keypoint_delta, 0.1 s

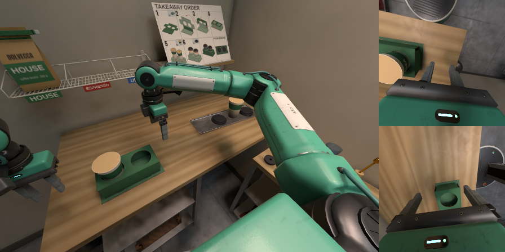R -122 345 410, 0 100 -1, 55 0 -84, 110. L -392 382 174, 2 100 -5, -85 -1 -53, 39. Base. Camera 516, 0 63 77, 100 0 0

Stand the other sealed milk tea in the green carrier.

R543501533500500500500500500 L500500500 B500500500
